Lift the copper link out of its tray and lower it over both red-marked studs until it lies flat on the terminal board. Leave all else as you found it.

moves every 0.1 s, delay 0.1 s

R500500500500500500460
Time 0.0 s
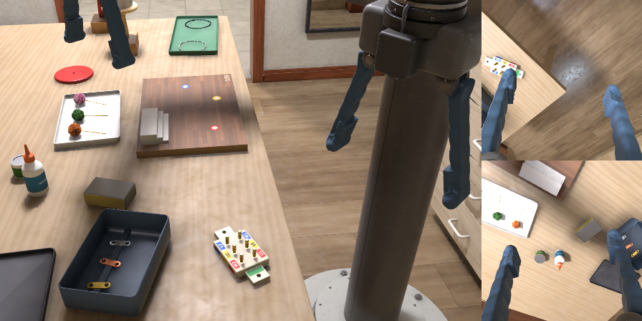C535 R446573425500600500570500429124e451519507 L540576353500600500570500429124e620524335

R501503492499498500460 L501500499
R503508480499496501460 L502500498
R505516461497492502500 L504500496
R508523443496489503460 L506500494
R509529432495486503460 L509500491
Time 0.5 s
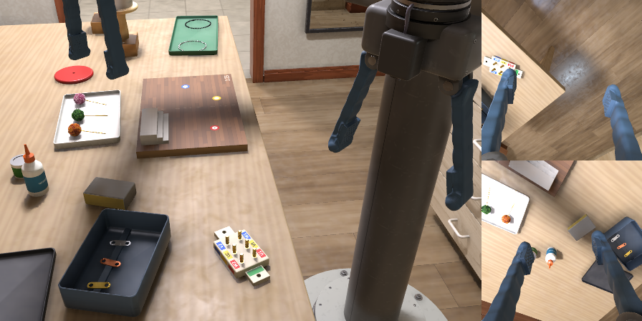C535 R447576417499600498574500433084e452521503 L541576352500600500570500429124e621524334

R510532427494485504460 L510500489
R510535426494485504460 L512500488
R510536426493485504500 L512500488
R510539427493485504500 L513500487
R509542430493485505500 L512501487
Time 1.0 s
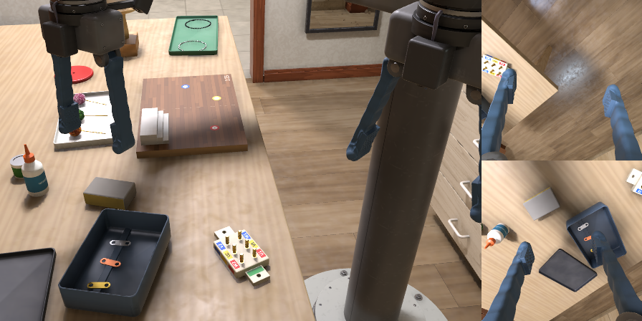C535 R451590386497600491587498450082e458532478 L545576347500600500570500429124e626524334

R508544438493486505460 L512500488
R507544448493487504462 L510500490
R505540463494489503500 L508500492
R502533477495492503500 L506500494
R500523489
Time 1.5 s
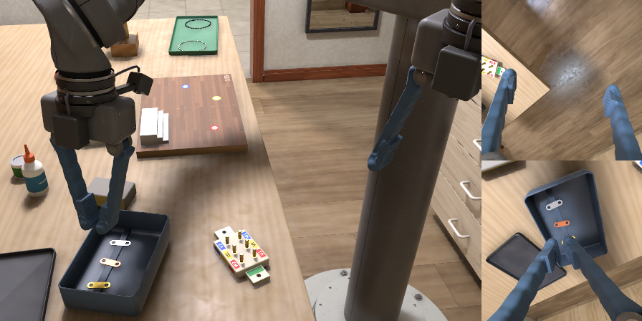C535 R455608364495598482595499468007e471543458 L550576343500600500570500429124e631524334

R500512496498498502500
R500504498
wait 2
L500500500
R500502501
R500509502
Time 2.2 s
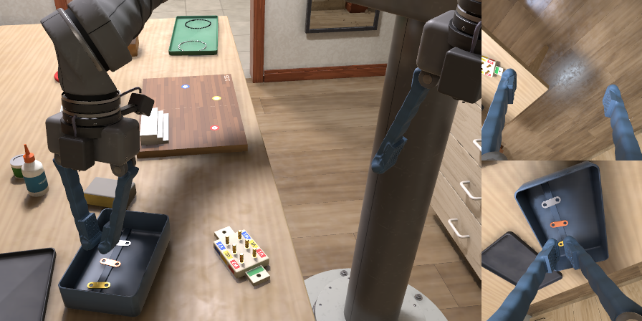C535 R455612362494598480596500471007e472547457 L550576342500600500570500429124e632524334

R500517502
R500523501
R500523500
R500519500
R500513500
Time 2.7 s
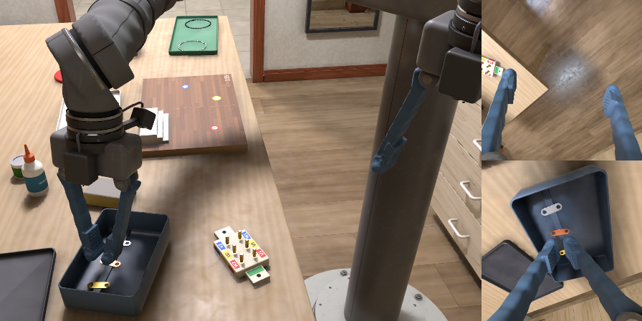C535 R455618362494598480596500471007e473550457 L550576342500600500570500429124e632524334

R499507500
R499505500
hold
hold
R501501500500499500500
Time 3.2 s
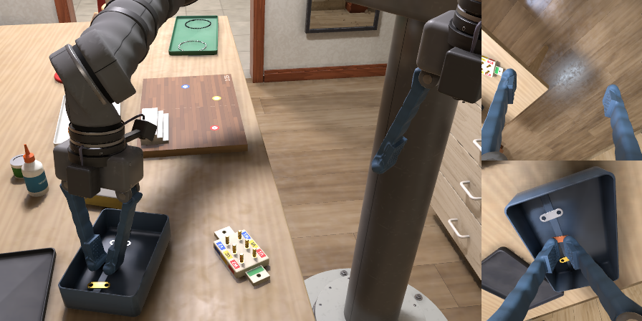C535 R455622362494598480596500471007e474552457 L550576342500600500570500429124e632524334

R503501500
R504501500500498500500
R504501500500498500500
hold
hold
hold
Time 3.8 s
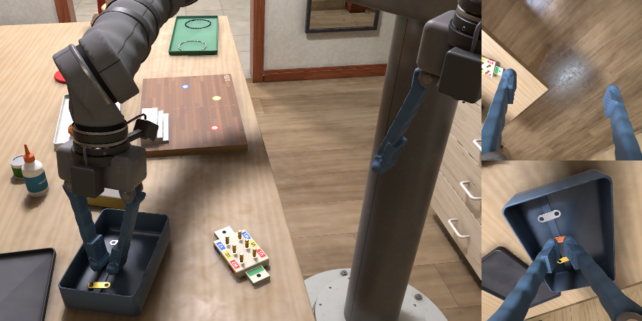C535 R456622362494598480596500473007e474552457 L550576342500600500570500429124e632524334

R501498500
R501496500500499500523
R501496501500494500500
R500496502500490500500
R500498503500491500500
hold
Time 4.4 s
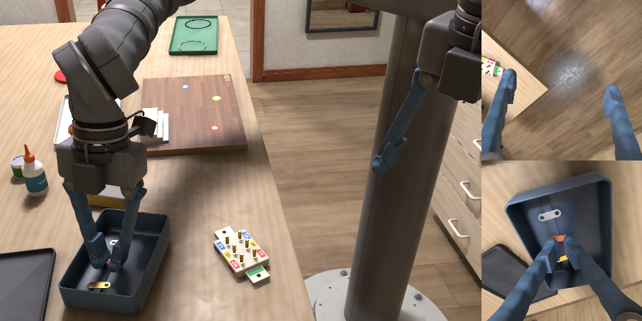C535 R456621363495598480598500478009e474552458 L550576342500600500570500429124e632524334

R501500501500498499500
hold
hold
hold
hold
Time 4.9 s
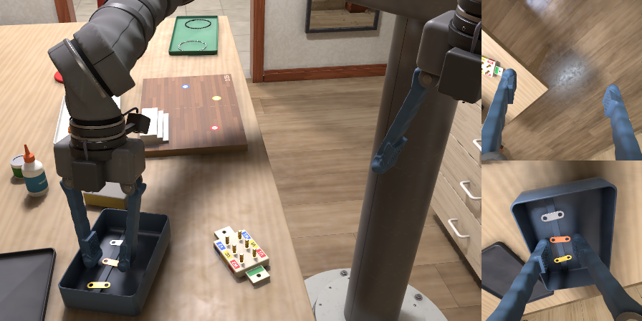C535 R456621363497598480599500483030e473552458 L550576342500600500570500429124e632524334

hold
R500502500500499501500
R500504500
R500506500
R500505500500499500500
R500504500
hold
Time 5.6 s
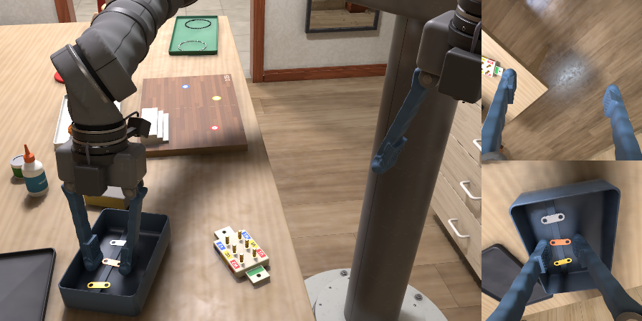C535 R456622363496598480599500484030e473553458 L550576342500600500570500429124e632524334

hold
R500501500500500500496
hold
hold
hold
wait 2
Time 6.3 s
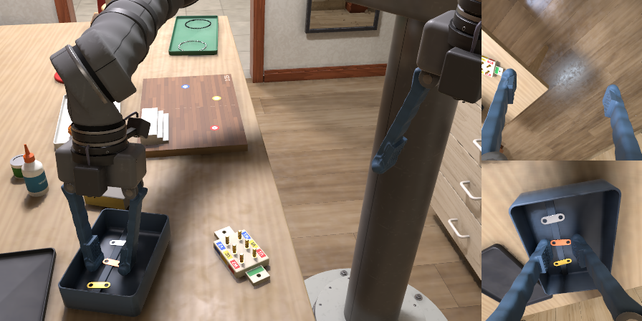C535 R456623363497598480599500485028e474553458 L550576342500600500570500429124e632524334

R500500500
R500498500
R500496500
R499495499
hold
R500499500
hold
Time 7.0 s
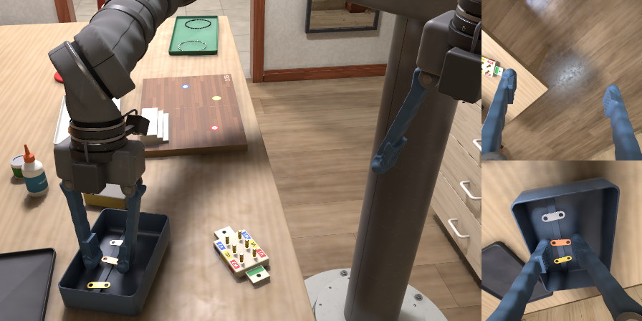C535 R456621363497598480599500484028e473552458 L550576342500600500570500429124e632524334

hold
hold
R501490500
R504479499
R508466499500497500500
R515462499500494500500
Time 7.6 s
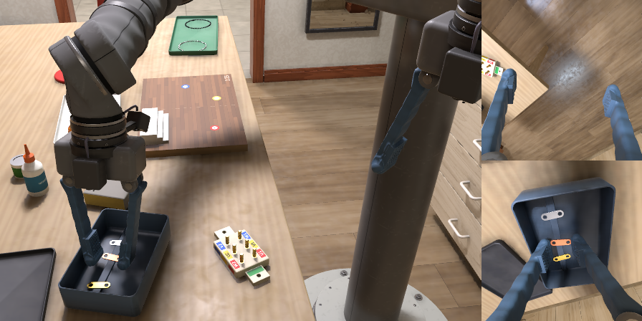C535 R456619363497598480599500485028e473551459 L550576342500600500570500429124e632524334

R530466500500485500500
R548475500500477500500
R562487501500470500500
R567495501501468500500
R569503502501468499500
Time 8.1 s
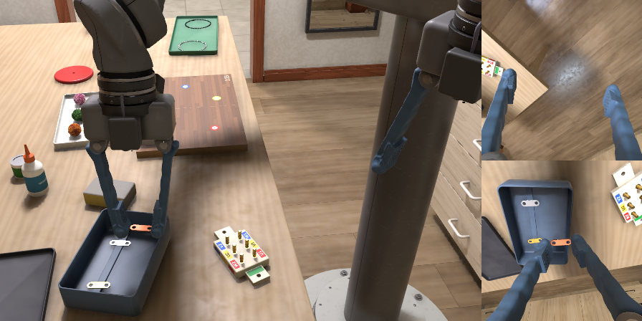C535 R471606363501598479600501508028e470547460 L550576342500600500570500429124e632524334

R568508501501468499500
R561514502501471499500
R550518501500475500500
R535519501500481499500
R522518501500486499500
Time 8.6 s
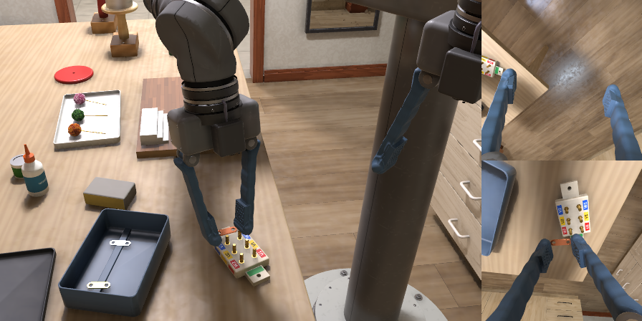C535 R498609364510598482587501550028e474552457 L550576342500600500570500429124e632524334

R509512500
hold
R501502500500499500500
hold
hold
R500503500
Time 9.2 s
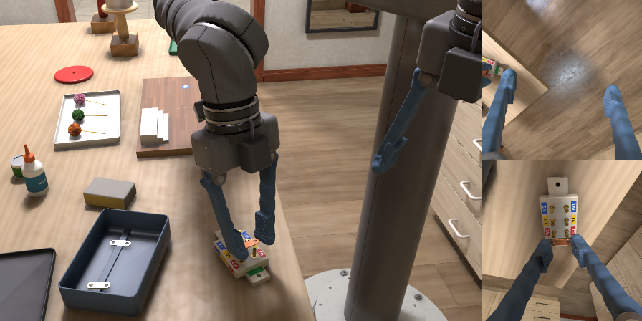C535 R503614364512598483579500561028e477556456 L550576342500600500570500429124e632524334

R500506500
R500507500
R500506500
hold
hold
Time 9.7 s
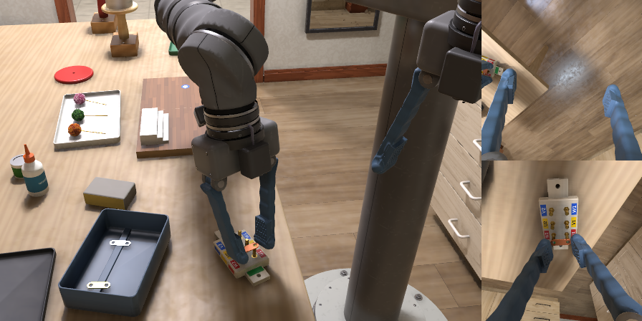C535 R503617364513598483580500561028e477557456 L550576342500600500570500429124e632524334

hold
hold
R499501500
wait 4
R500501500
R500502500
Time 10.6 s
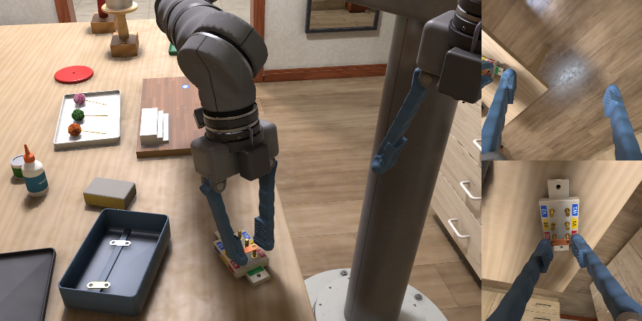C535 R503617364512598483580500561028e477557456 L550576342500600500570500429124e632524334

hold
R500502500500499500500
R500502500
R500503500
R500504500
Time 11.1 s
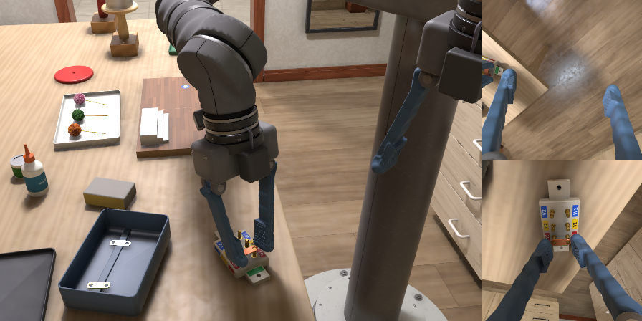C535 R503618364513598483579500561028e477558456 L550576342500600500570500429124e632524334

R500505500
R500505500
R500505500
hold
hold
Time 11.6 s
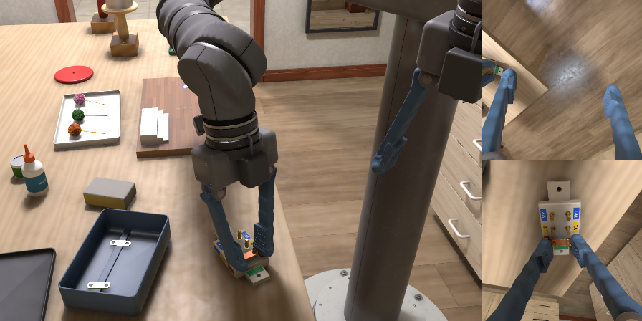C535 R503620364513598484579500561028e478559456 L550576342500600500570500429124e632524334

hold
R500500500500500500505
hold
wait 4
R500499500
R500494500
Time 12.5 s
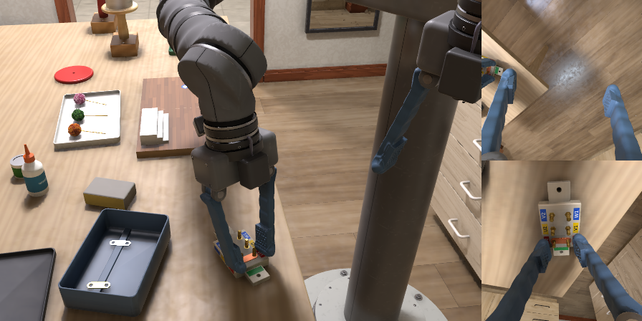C535 R503620364513598484579500561033e478559456 L550576342500600500570500429124e632524334

R500487500500500500528
R500472500
R500458500
R500447499
R500444500
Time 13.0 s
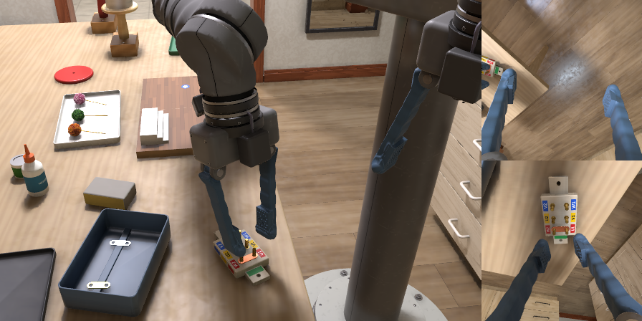C535 R503610364512598483579500561044e476555456 L550576342500600500570500429124e632524334

R500451500
R500462500
R500478500
R500490500
hold
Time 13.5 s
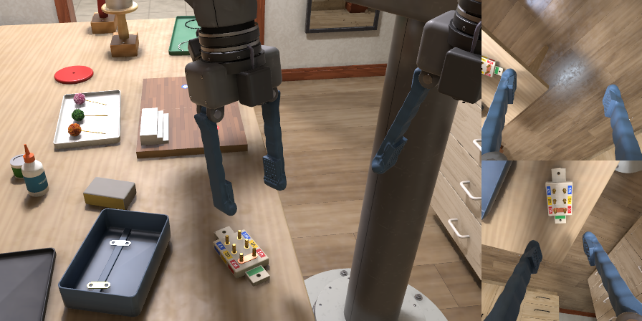C535 R503593364512598483579500561061e474543454 L550576342500600500570500429124e632524334

hold
hold
hold
hold
hold
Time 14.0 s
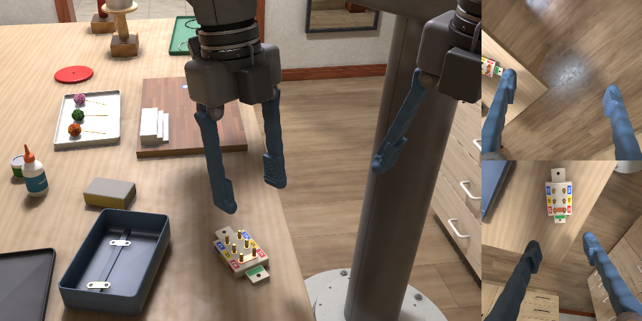C535 R503593364513598484579500561061e474543454 L550576342500600500570500429124e632524334

hold
hold
hold
hold
hold
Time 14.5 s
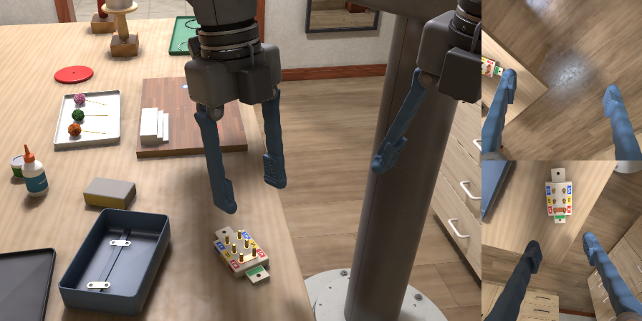C535 R503593364513598484579500561061e474543454 L550576342500600500570500429124e632524334

done
